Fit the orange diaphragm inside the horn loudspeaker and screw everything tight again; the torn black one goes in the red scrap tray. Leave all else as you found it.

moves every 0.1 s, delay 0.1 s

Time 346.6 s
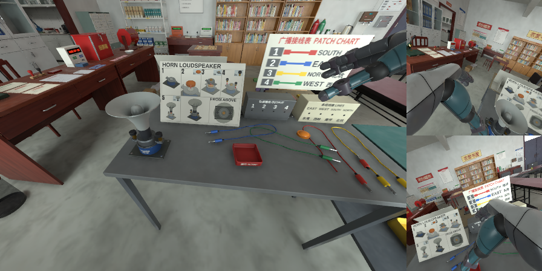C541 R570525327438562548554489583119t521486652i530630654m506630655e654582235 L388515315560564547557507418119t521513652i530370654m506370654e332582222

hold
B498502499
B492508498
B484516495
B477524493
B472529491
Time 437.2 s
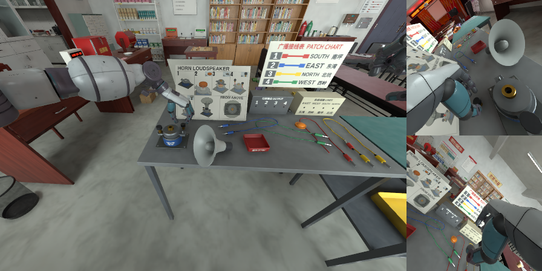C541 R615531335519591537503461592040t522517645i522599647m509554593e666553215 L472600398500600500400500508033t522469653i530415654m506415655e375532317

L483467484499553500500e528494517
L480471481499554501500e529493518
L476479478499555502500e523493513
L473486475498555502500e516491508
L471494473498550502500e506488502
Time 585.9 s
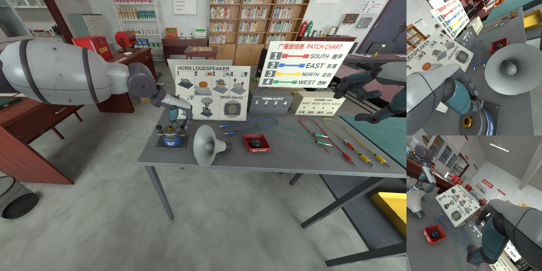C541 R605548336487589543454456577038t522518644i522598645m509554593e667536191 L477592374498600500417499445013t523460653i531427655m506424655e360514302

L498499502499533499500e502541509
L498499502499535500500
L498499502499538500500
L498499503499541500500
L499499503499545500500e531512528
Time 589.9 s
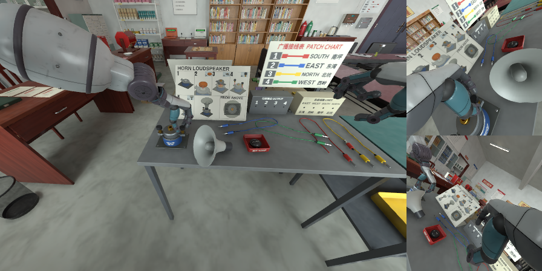C541 R605548336487589543454456577038t522518644i522598645m509554593e667536191 L477592374499600499439499421028t522466654i530418654m505417655e373485301

L501500501501473500500e492528509
L500500502501467501500e497533515
L500500501501459502500e506537523
L501500502501452502500e523525530
L501500502501449501500
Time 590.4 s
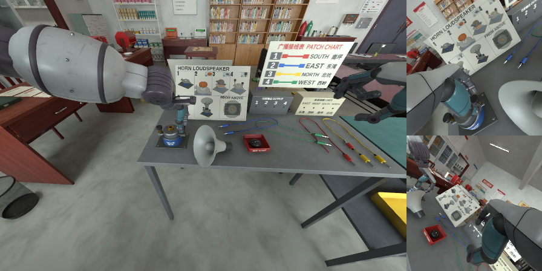C541 R606548336487589543454456577038t522518644i522598645m509554593e667536191 L477592374501600499498499400028t522466654i530418654m505417655e371500308

L501500501501447502500e551493532
L501500501500446503500
L501500501500446503500e554496528
L500501501499447502500e552495523
L499500501499447502500t500496500i500503500m500504500e546498519
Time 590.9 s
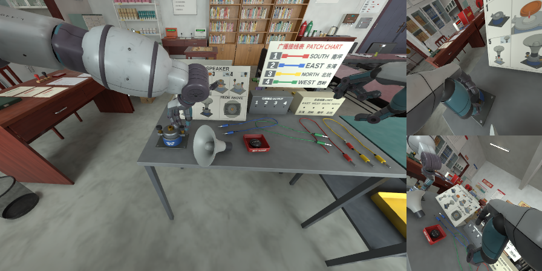C541 R605548336487589543454456577038t522518644i522598645m509554593e667536191 L477592375501600501583499444028t522466654i530418654m505417655e394501322

L499499501499446502500t500494500i500506500m500506500e539506517
L499500500499456502500i500505500m500506500e529502511
L500501500498478502500t500498500i500505500m500506500
Lt500501499i500505500m500501499
L499500499t501486496i500507498m501505498
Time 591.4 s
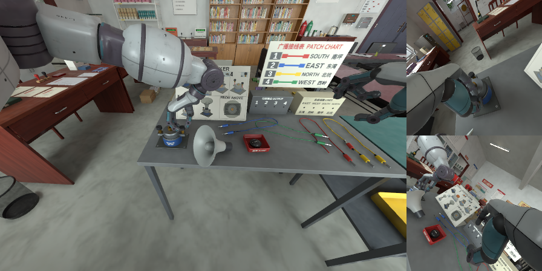C541 R605549336487589543454456577038t522518644i522598645m509554593e667536191 L477592376500600500600500510018t522462654i530424655m505423656e410501329

L500500499500500500500t503471490i499515494m501509496
Lt503466487i499518492m501511495
hold
L500499499500510500500t504464485i499522491m501512495
L500500499499531500500t504462483i499523490m501513494e486490492
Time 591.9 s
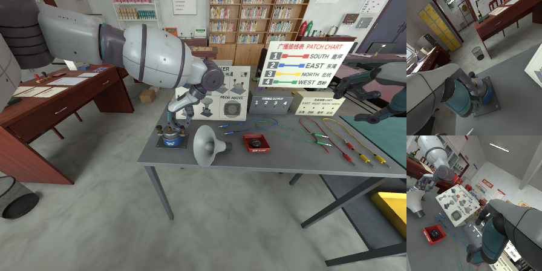C541 R605549336487589543454456577038t522518644i522598645m509554593e667536191 L477592375499600500600500508014t522459653i530425654m506424654e411502329

L500500499499547500500
L500500498500553499500e466489483
L500500498500554499500t503463484e453503481
L500500498500554499500
L499500498500554498500
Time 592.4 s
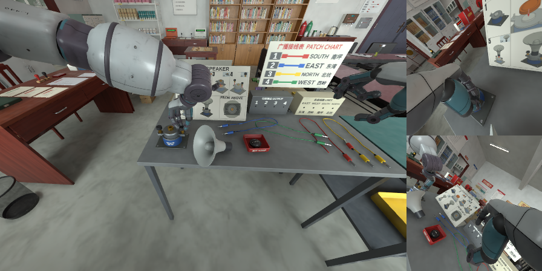C541 R606548336487589543455456577038t522518644i522598645m509554593e667536191 L477592375499600499570500429013t523459653i529425654m506425654e397498323

L499500497500554498500t502465485i501523491m501512495
L499500497500553498500e447513468
L499500498500549498500
L499500499500545498500t501466486i497520492e462512473
L499500499500540498500t501467486i497518492
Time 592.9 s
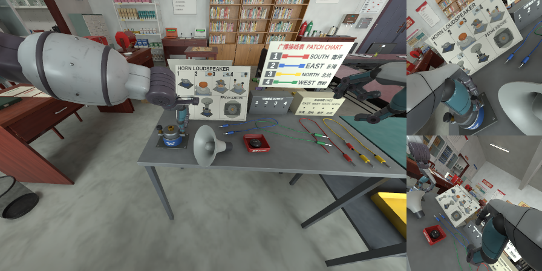C541 R606548336487589543454456577038t522518644i522598645m509554593e667536191 L477592374498600500483499401012t523459653i533427654m506424654e371505309

L499500499500536498500t501468487m500512495e479508483
L498500499499534498500t501469488i499518493m500511495
L498500500499532498500m501511495
L499500500499530499500
L499499501500529499500e492526500
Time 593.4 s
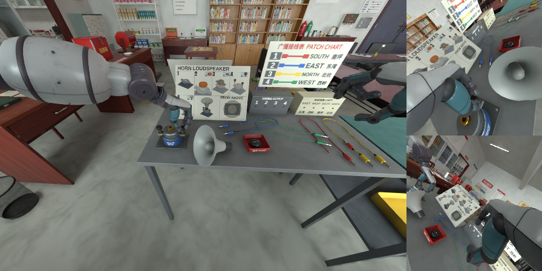C541 R606548336487589543454456577038t522518644i522598645m509554593e667536191 L477592374499600500428499431013t523459653i531426654m505424654e361509302

L500499501500529499500e494538504
L499500501499531499500e497541507
L499500501499533499500t501470488i498517493
L499500501499534499500t501471488
L500500501499537500500i498516493
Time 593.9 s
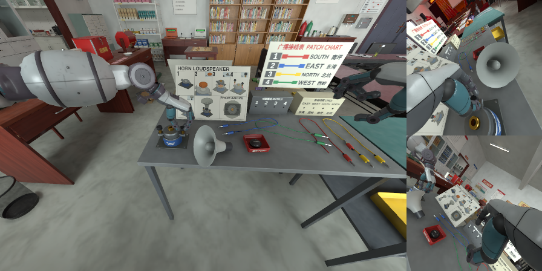C541 R606549336487589543454456577038t522518644i522598645m509554593e667536191 L476593374500600500402500482013t523459653i531426654m506424654e360526304

L500500502499541500500i499517493e525512524
L500500502499546500500t501469487i499518492
L500500502499550500500t501467487i499520492m501512495e540508532
L500500502499553501500t501467486m501513495
L501500502500554501500t501466485m501513494e550501533
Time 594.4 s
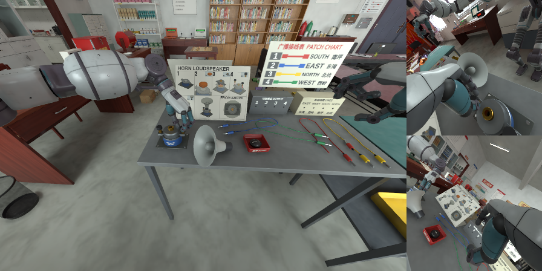C541 R606548336487589543454456577038t522518644i522598645m509554593e667536191 L475593374501600500420500560013t523458653i531426654m506424654e373533316

L501500502500554501500t501467486e551491530
L501500502499554502500e549489525
L502500501500554502500e547487522
L503500501500554502500e543468515
L503500501500554502500t500481494i498511496m501507497e540454511
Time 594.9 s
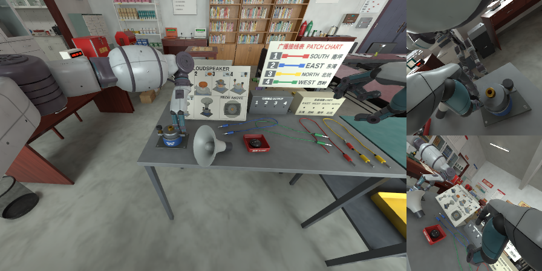C541 R606548336487589543454456577038t522518644i522598645m509554593e667536191 L475593375502600500507500600012t523458653i531427654m505424654e397530329

L502500500501554502500t500498500i500501500m500501500e534455505
L501500500501544502500t500501500i500499500m500499500
L501500499500524502500e510489501
L500500500500497501500t499500499i500499500m500499500
L499500499500470501500m500498500e495503499
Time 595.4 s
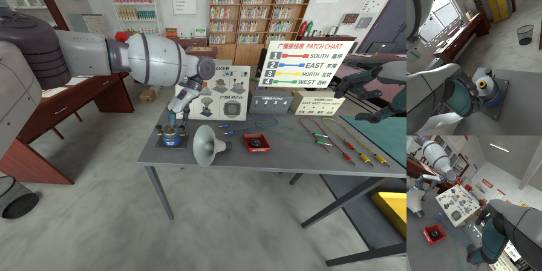C541 R605548336487589543454456577038t522518644i522598645m509554593e667536191 L476592375500600500569500572017t524461653i532424654m505423654e410514332

L499501499500453501500t498503500i500496500m500495500
L499500499500447500500t499505500i499493500m500495500e477506493
L498500499500446500500t499505500i499492500
L498499499500446500500t499503500i499496500
L499499498500446499500i499500500
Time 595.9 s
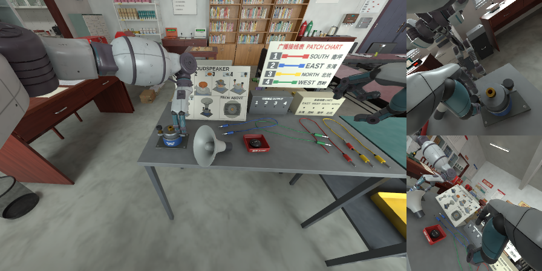C541 R605549336487589543454456577038t522518644i522598645m509554593e667536191 L476593375498600500489500599029t522467653i531417654m505418654e401517330

L499499498500446499500t500499500e451502475
L500499499501446498500e451495471
L500499499501446498500
L500499498501447498500e454492466
L500498498501450498500e462484467
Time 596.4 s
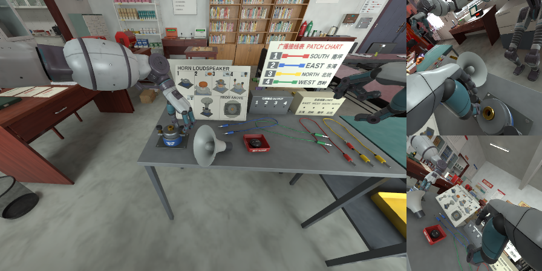C541 R606548336487589543455456577038t522518644i522598645m509554593e667536191 L476593374498600500411498545028t521466653i530418654m505417654e378517318

L501498498501453498500
L501500499501460498500e481477476
L502499499501466499500
L501499499501468499500
L501499499501471499500e509458489
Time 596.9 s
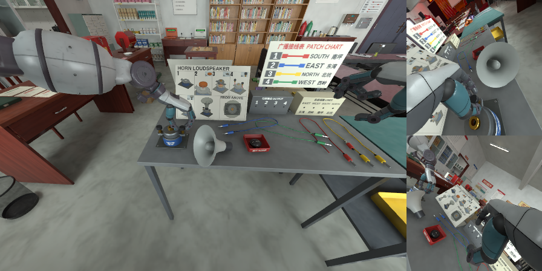C541 R606548336487589543454456577038t522518644i522598645m509554593e667536191 L476593374499600499405499470028t521466653i530418654m505417654e366505305

L501499500501475500500
L501499500501478501500e517462495
L500500499501479501500e512475496
L499500499501479500500e507486497
L500499500501477500500e500500500
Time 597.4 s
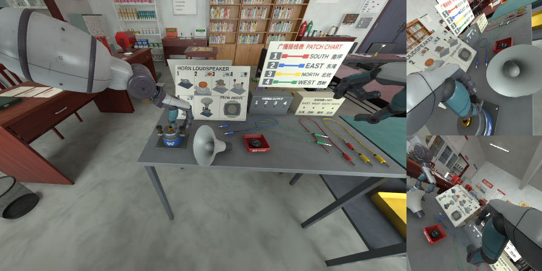C541 R605548336487589543454456577038t522518644i522598645m509554593e667536191 L476593374500600499427499432028t521466653i530418654m505417654e372487301

L501500500501475501500e493516504
L501500501501473501500e491526507
L501500502501472501500e493529510
L500500502501465501500e498534516
L501499501501457501500e509535524
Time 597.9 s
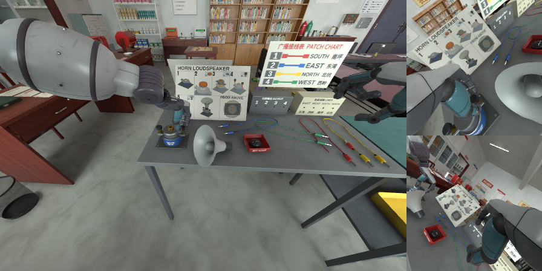C541 R606548336487589543454456577038t522518644i522598645m509554593e667536191 L477592374500600499468499405028t521466653i530418654m505417654e370495304

L501500501501451501500
L501501501500448502500
L501500502500447502500e552492532
L501500502500447502500
L500499501500447503500e553496527
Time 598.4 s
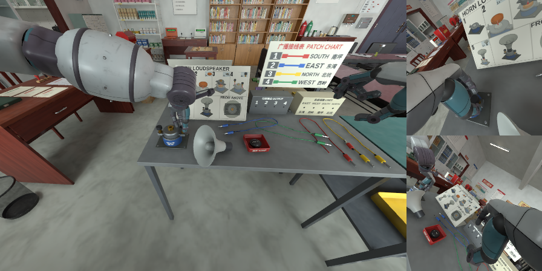C541 R605548336487589543454456577038t522518644i522598645m509554593e667536191 L477593375502600500557499418028t521466653i530418654m505417654e384503318

L499501500499446503500t500501500i500499500e552495523
L500500501499446502500t500497500i500502500m500504500
L500501500498447502500t500494500i500506500m500504500e540500515
L500500500498461502500t500491500i500509500m500505500e532491508
L500498500499482501500t500501500i500503500m500505500
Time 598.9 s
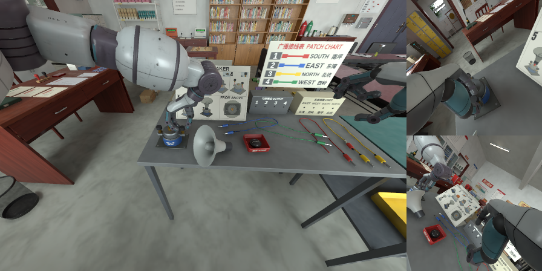C541 R605548336487589543454456577038t522518644i522598645m509554593e667536191 L477593375501600501600499501021t521463653i530421654m505421654e407502328

L500499499499495501500i500504500m500504500
Lt501491498i500505499m500502499
Lt502476493i499513496m501505497
L501500500499514500500t503473492i499514495m501506497
L501500499499536499500t503472490i499517493m501507497e484489491
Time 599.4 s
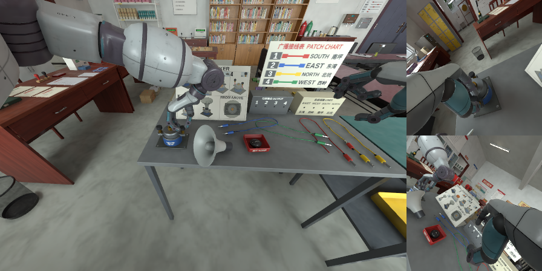C541 R605548336487589543454456577038t522518644i522598645m509554593e667536191 L477592375500600500600500508015t521461653i530425654m506424654e411500329

L500500499500550499500t503470489i500520492m500509496
L500500498500553499500t504466486i500522490m500511495
L500500498500554499500t505463484i499524490m501511495e452509482
L500500498500554499500e441522479
L499500498500554498500e437527474
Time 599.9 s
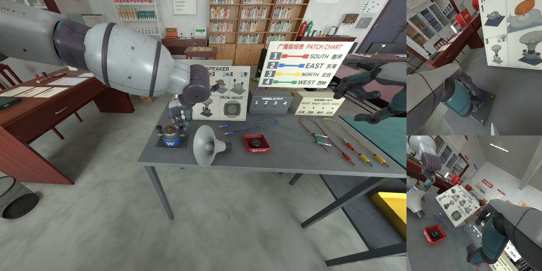C541 R605549336487589543455456577038t522518644i522598645m509554593e667536191 L477593375499600499567500426013t522459653i530426654m505425654e396498322

L499500498500554498500
L499500497500552498500e447518468
L498500498500548498500
L498500498500544497500e465512473
L498500499500539497500t503465485
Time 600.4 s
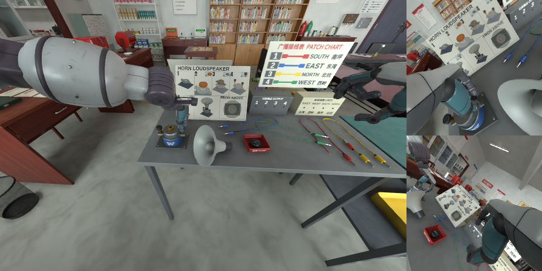C541 R606548336487589543454456577038t522518644i522598645m509554593e667536191 L477593374498600500480499402014t523459653i529425654m506425654e369509309

L499500499499535498500
L499500499499533499500e487504489
L499500499499531499500
L499500500499530498500
L499500500499530498500e495523501
